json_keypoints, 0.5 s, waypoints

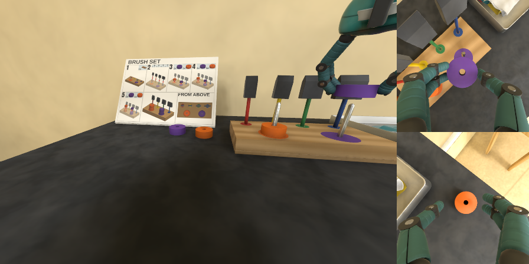R 282 -833 67, 24 -35 -90, -83 -55 -1, 73, tips 0 -45 146, 12 44 147, -12 44 147. L 458 -300 156, 27 -32 -91, -81 -58 -3, 48, tips 0 32 145, 12 -33 146, -12 -33 146. Base. Head 0 20. Camera 193 0 159, 94 0 -34, 0 -100 0
{"right": {"points": [253.2, -790.6, 175.7, 320.7, -807.5, 67.6, 243.6, -858.6, 67.0], "thumb": [0.0, -45.3, 145.8], "index": [11.5, 44.2, 146.8], "middle": [-11.5, 44.4, 147.0]}, "left": {"points": [425.4, -261.9, 264.9, 430.2, -320.3, 154.9, 485.2, -280.7, 157.1], "thumb": [0.0, 32.2, 144.8], "index": [11.5, -32.7, 146.2], "middle": [-11.5, -32.7, 146.2]}, "base": [0.0, 0.0, 0.000], "head": [0.001, 0.350]}

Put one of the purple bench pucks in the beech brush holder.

{"right": {"points": [250.3, -794.1, 158.2, 318.0, -810.4, 50.0, 241.1, -862.3, 49.5], "thumb": [0.0, -45.9, 145.7], "index": [11.5, 44.7, 146.8], "middle": [-11.5, 44.3, 147.1]}, "left": {"points": [444.2, -288.4, 259.1, 455.2, -342.7, 149.3, 498.4, -311.6, 151.2], "thumb": [0.0, 16.8, 141.0], "index": [11.5, -21.1, 144.3], "middle": [-11.5, -18.6, 143.3]}, "base": [0.0, -0.1, 0.000]}
